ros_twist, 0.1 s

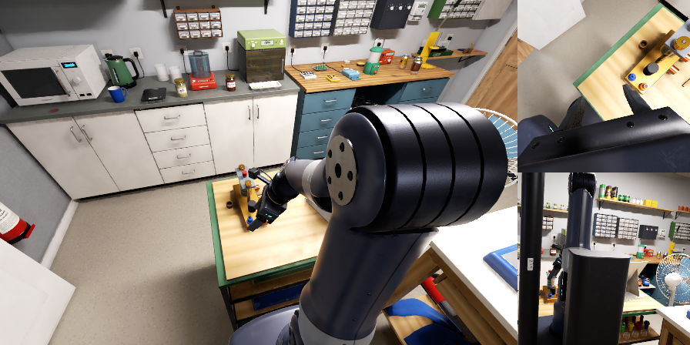R 406 43 211, 21 42 -88, 89 -45 0, 70. Base. Camera 21 132 759, 71 -19 -68, -25 -97 0

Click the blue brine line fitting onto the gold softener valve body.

finished: true
